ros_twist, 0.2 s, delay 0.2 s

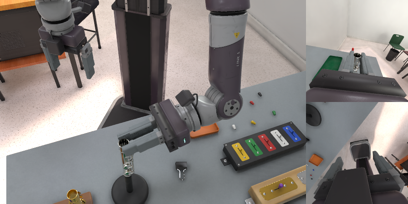R 414 13 233, 0 0 -100, 0 -100 0, 94. L 588 238 237, 64 -75 -18, -76 -65 -1, 21. Camera 846 376 691, -63 -20 -75, -31 95 1

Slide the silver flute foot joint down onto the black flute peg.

right_twist: {linear: {x: 0.000, y: 0.000, z: 0.000}, angular: {x: 0.00, y: 0.00, z: 0.00}}
right_gripper: {position: 0.094}
left_twist: {linear: {x: -0.002, y: -0.004, z: -0.026}, angular: {x: 0.00, y: 0.00, z: 0.00}}
left_gripper: {position: 0.000}
